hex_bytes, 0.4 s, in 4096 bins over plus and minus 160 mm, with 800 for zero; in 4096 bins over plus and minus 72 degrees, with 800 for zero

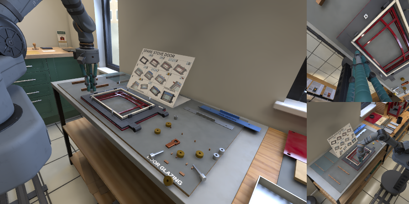R -304 290 737, 0 100 0, 71 0 71, 16. Base. Camera 385, 3 43 90, 100 -7 0

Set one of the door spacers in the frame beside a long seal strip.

7CB7BF841800800800FFF800800800
